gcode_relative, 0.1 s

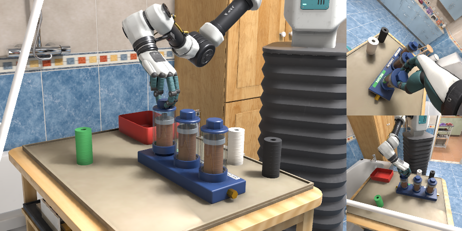R 499 -341 995, 0 0 -100, 48 88 0, 31, tips 15 23 125, 24 69 125, 6 69 125, -10 42 57, -22 41 51. Base. Camera 1510 112 1244, -89 -38 -25, -39 92 0

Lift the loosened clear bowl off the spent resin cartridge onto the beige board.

G91 G1 X0.4 Y0.0 Z-0.1 A-0.1 B0.0 C6.9 S15.9
M100 (thumb) -1.5 -3.1 2.0
M100 (index) 0.2 2.1 1.1
M100 (middle) 0.4 1.9 1.0
